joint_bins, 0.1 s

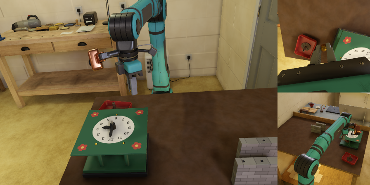R joints 2 3 86 0 91 54, 681 -25 1064, 0 0 -100, 83 55 0, 17. Base. Camera 1335 164 1453, -83 -21 -51, -19 98 -10

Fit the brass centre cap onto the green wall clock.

129 137 115 128 132 98 0 128 128 128
